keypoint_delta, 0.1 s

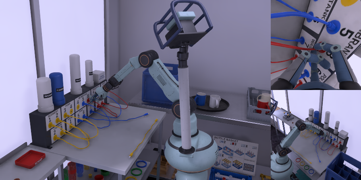R -308 750 1894, -70 70 17, -62 -70 35, 15, tips 0 27 99, 9 -2 139, -9 -2 139. Base. Camera 889, 1 33 94, 100 -2 0

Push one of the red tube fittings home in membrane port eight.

R501500501491489505510511494t500501501i488501494m511499494 B500500500
